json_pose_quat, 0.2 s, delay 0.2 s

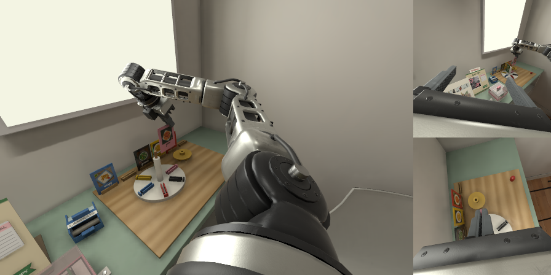R 386 -562 236, -13 -53 -84, -97 23 0, 3. L 303 240 439, 60 -79 -11, -79 -57 -22, 110. Base. Head -70 28. Camera 70 -86 473, 29 -83 -47, -94 -33 0
{"right": {"position": [0.386, -0.562, 0.236], "rotation": [0.222, 0.593, -0.753, 0.177], "gripper": 0.003}, "left": {"position": [0.303, 0.240, 0.439], "rotation": [0.228, 0.626, -0.404, 0.627], "gripper": 0.110}, "base": [0.000, 0.000, 0.000], "head": [-1.229, 0.494]}

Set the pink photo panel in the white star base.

{"right": {"position": [0.386, -0.553, 0.160], "rotation": [0.223, 0.594, -0.754, 0.173], "gripper": 0.000}, "left": {"position": [0.304, 0.240, 0.439], "rotation": [0.229, 0.625, -0.404, 0.627]}, "head": [-1.227, 0.495]}
